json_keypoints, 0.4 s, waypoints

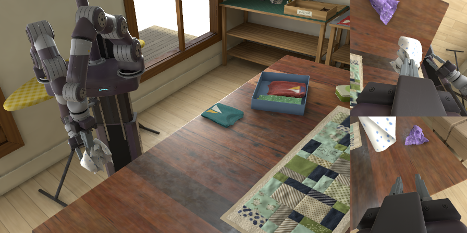R 340 -18 210, 65 41 -64, 54 -84 0, 34. L 473 62 416, 1 0 -100, -59 -80 0, 3. Base. Camera 1497 492 1214, -82 -7 -56, -3 100 -9
{"right": {"points": [262.3, -67.5, 286.7, 325.5, 4.9, 210.0, 354.5, -40.6, 209.9]}, "left": {"points": [472.3, 62.6, 535.9, 466.0, 52.8, 415.9, 479.9, 71.6, 415.9]}, "base": [0.0, 0.0, 0.000]}

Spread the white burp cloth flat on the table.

{"right": {"points": [258.6, -64.4, 287.9, 322.1, 7.8, 211.2, 351.1, -37.6, 211.3]}, "left": {"points": [467.7, 66.7, 537.6, 461.3, 55.7, 417.6, 476.4, 76.2, 417.6]}, "base": [-52.6, 44.5, 0.080]}
